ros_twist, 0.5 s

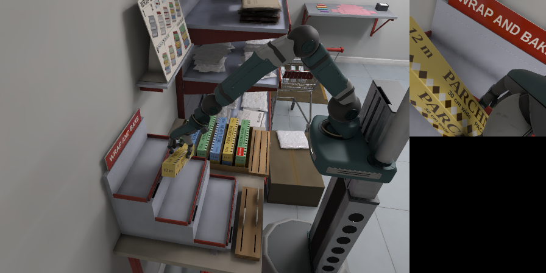R 657 215 1120, 0 23 -97, 100 0 0, 26, tips 15 18 124, 15 74 125, 6 44 63. Base. Camera 407 986 1845, 15 -77 -62, -98 -19 -1

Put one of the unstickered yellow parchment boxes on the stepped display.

twist: {linear: {x: 0.002, y: 0.010, z: -0.039}, angular: {x: 0.00, y: 0.00, z: 0.03}}
gripper: {position: 0.012}
thumb: {thumb_x: 0.000, thumb_y: 0.000, thumb_z: 0.000}
index: {index_x: 0.000, index_y: 0.000, index_z: 0.000}
middle: {middle_x: 0.000, middle_y: 0.000, middle_z: 0.000}
cmd_vel: {linear: {x: 0.000, y: 0.000}, angular: {z: 0.000}}
